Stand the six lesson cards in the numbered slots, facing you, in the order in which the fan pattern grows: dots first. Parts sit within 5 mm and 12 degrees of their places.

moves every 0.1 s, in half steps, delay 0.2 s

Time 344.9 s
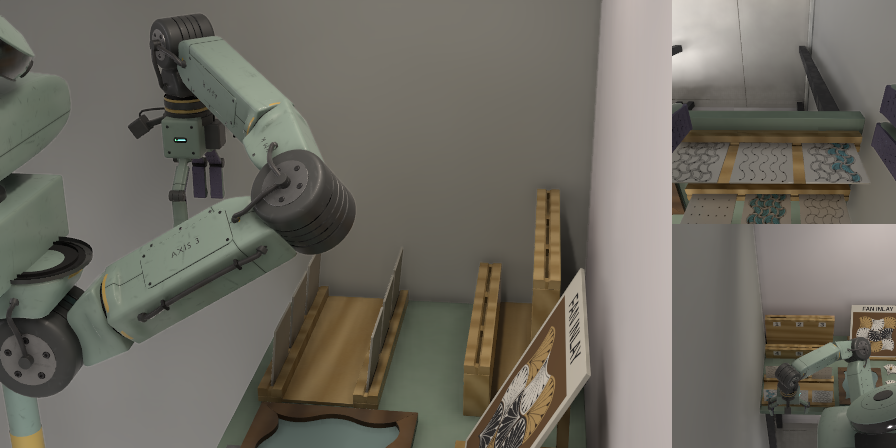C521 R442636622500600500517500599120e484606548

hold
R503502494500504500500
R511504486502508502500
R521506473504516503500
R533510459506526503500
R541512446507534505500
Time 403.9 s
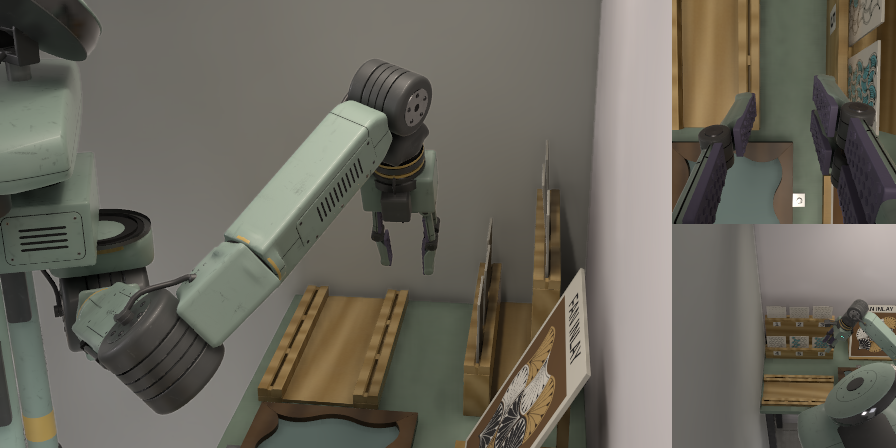C521 R514630569509590542599498483040e450625495

hold
hold
hold
hold
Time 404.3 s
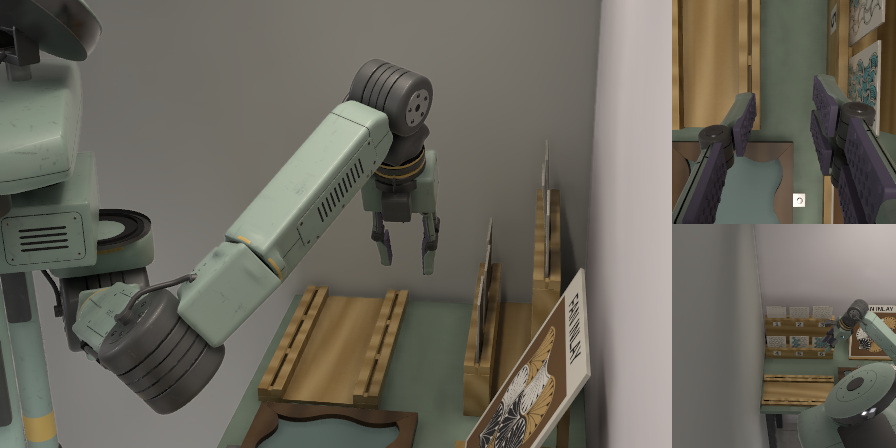C521 R514630569509590542599498483040e451625495

hold
hold
hold
hold
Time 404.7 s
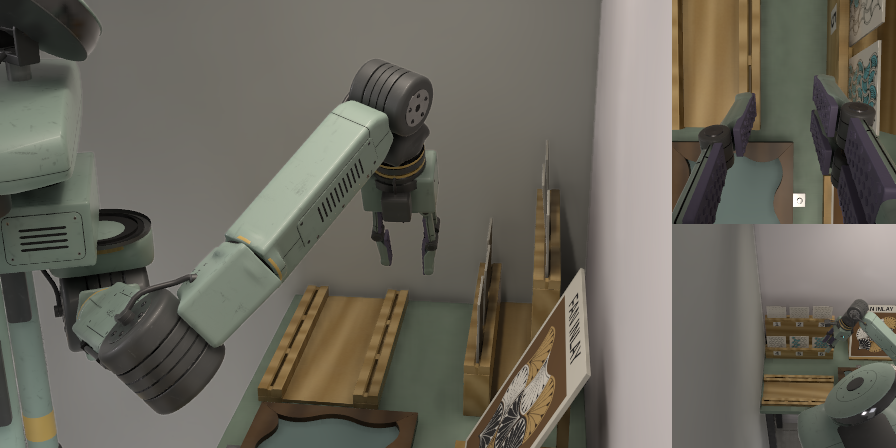C521 R514630569509590542599498483040e451625495

done
